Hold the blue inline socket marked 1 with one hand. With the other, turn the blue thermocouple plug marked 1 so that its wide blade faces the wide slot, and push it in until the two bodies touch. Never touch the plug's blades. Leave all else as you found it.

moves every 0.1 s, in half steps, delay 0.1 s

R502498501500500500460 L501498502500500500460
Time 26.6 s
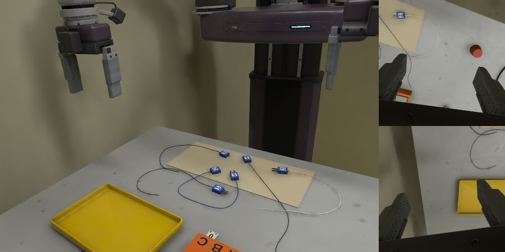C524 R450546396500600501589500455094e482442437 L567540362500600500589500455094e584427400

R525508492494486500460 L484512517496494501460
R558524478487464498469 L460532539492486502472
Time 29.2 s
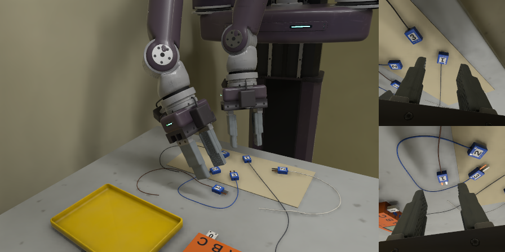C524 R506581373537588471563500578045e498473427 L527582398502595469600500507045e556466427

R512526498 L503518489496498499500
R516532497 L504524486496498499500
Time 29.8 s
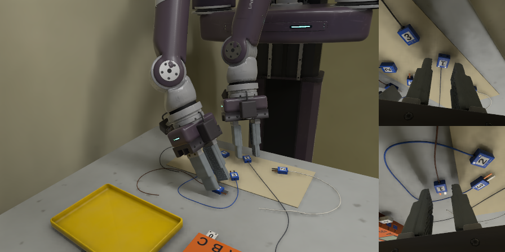C524 R509588372537588471563500578029e499479425 L528587395503594466600499508029e555471426

hold
hold
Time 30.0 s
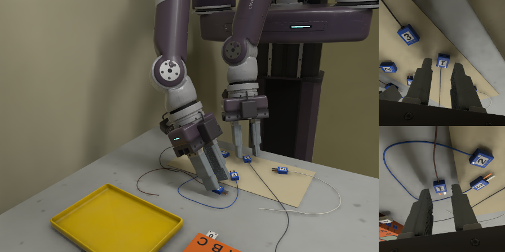C524 R509588372537588471563500578029e499479425 L528587395503594466600500508029e555471426

hold
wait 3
R501504502500498500494 L502504501500500500494
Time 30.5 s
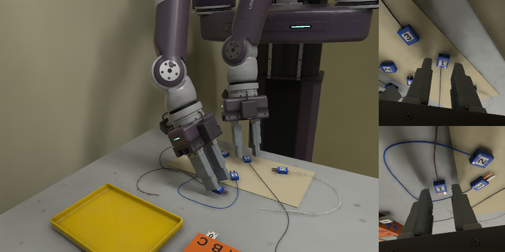C524 R509588372537588471563500578029e499479425 L528587395503594466600500508029e555471426

R501510502 L502508501
R500512500 L502510501
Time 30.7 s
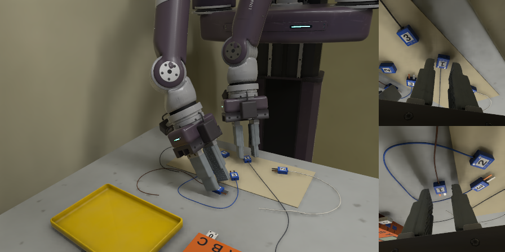C524 R509589372537588471562500578023e499479425 L528588395503594466600499508023e555471426

R502508499 L500506500
hold
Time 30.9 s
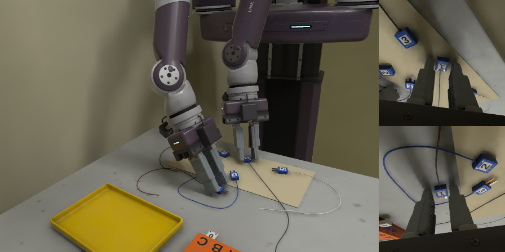C524 R509590372537588471562500578023e499481424 L528589395503594466600499508023e555472426

L501500502
hold
R501498502500500500477 L502500501500500500477
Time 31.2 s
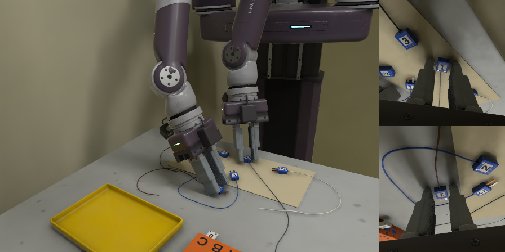C524 R509590372537588471562500578023e499481424 L528589395503594466600500508023e555473426

hold
hold
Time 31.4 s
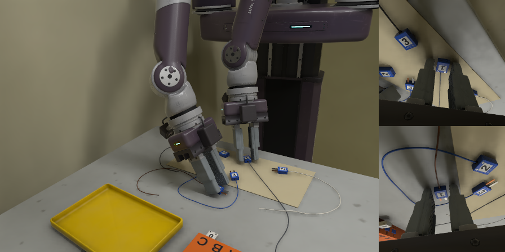C524 R509590372537588471562500578023e499481424 L528589395503594466600500508023e555473426

hold
hold
hold
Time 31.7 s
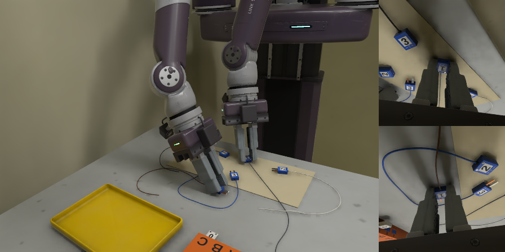C524 R509590372537588471562499578015e499481424 L528589395503594466600499508015e555473426

hold
hold
R503498503
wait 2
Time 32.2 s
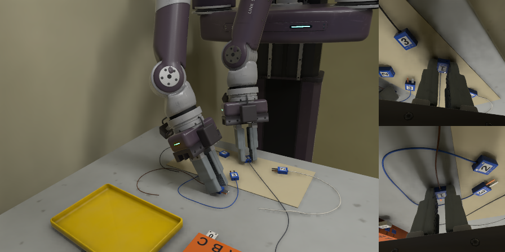C524 R509590372537588471562499578015e499481424 L528589395503594466600499508015e555473426

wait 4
Re513524536
hold
R502492501 L501492502
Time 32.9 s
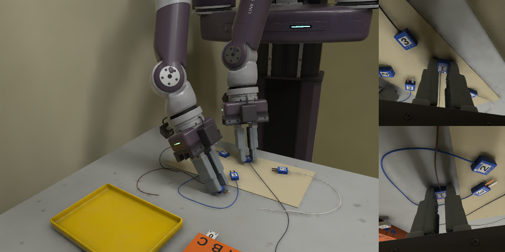C524 R509590372537588471562499578015e499481424 L528589395503594466600499508015e555473426

R501482502 L501482502
R494474502504510505500 L504474501501500504500
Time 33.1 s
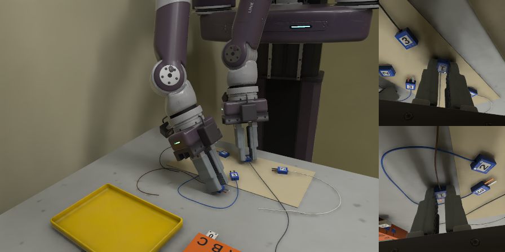C524 R509589372537588471562500578015e499481425 L528588395503594466600500508015e555473426

R478472504514532510500 L510472499506498506500
R469472507523550514500 L514476498514496510500
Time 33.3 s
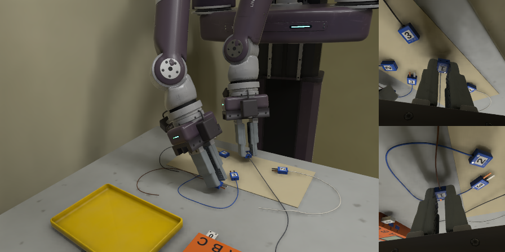C524 R507586372531591471570499571015e500475425 L528585395501595468600502509015e557469425

R467472508524556516500 L510482499519494515500
R469474509520558519500e525466507 L506486498522494518500
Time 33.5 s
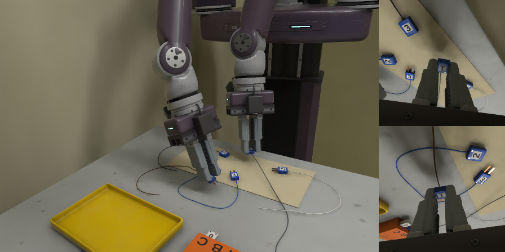C524 R504584373523593473580497560015e501472424 L529583395498596473599505510015e558467424

R471476513515558521500e533484527 L503486497524496518500e501482475
R475474514508556519500 L501486498522496516500
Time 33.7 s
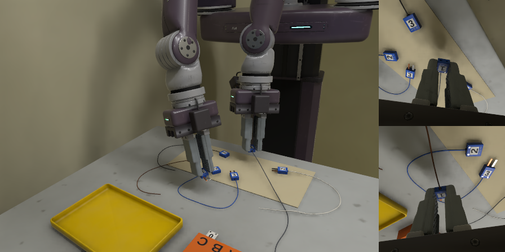C524 R501582374512596476591499541015e503468424 L530582394492598481599511513015e559463420

R480474517501550516500 L499486498518496518500
R484478515493542512500e510474491 L501492498517496514500e464472436
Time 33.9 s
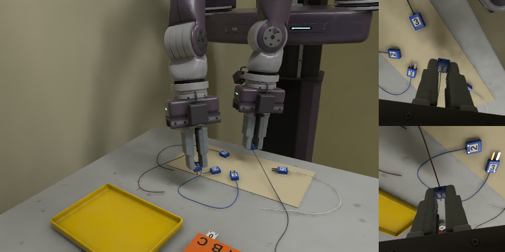C524 R498578376498597476598507519015e506463425 L530580394484598490597517516015e556458412

R489482512490536503500 L499494498516496512500
R491482513488528495500 L498492501514496510500
